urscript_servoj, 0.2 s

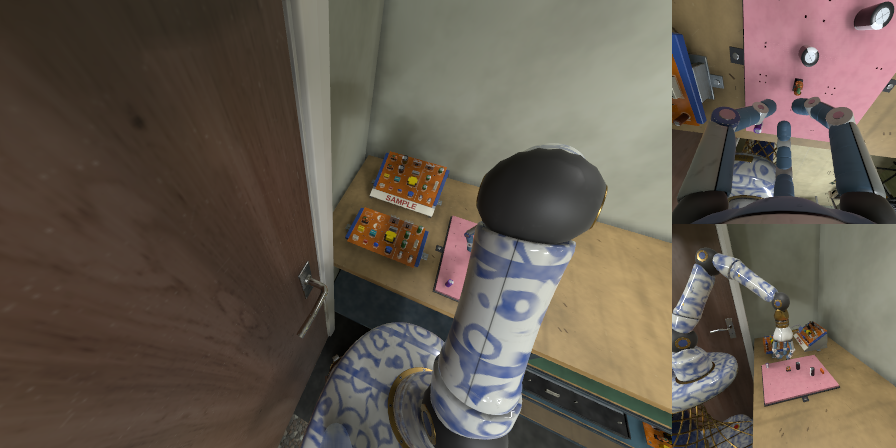R joints -31 29 -47 109 27 54 81, 482 -44 84, -1 1 -100, -34 -94 -1, 22, tips 0 -19 147, 17 9 147, -17 10 147. Torso joints 537. Base. Camera 6 183 678, 53 25 -81, 43 -90 0
servoj([-0.5385, 0.5147, -0.8194, 1.9006, 0.4700, 0.9452, 1.4057])
rq_move(215)
set_thumb([0.000, -0.019, 0.147])
set_index([0.017, 0.009, 0.147])
set_middle([-0.017, 0.010, 0.147])
set_torso([0.537])
set_base([0.000, 0.000, 0.0000])

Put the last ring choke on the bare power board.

servoj([-0.4908, 0.5829, -0.8198, 1.9067, 0.5436, 0.8993, 1.4757])
rq_move(216)
set_thumb([0.000, -0.018, 0.147])
set_middle([-0.017, 0.010, 0.146])
set_base([0.000, 0.000, 0.0001])
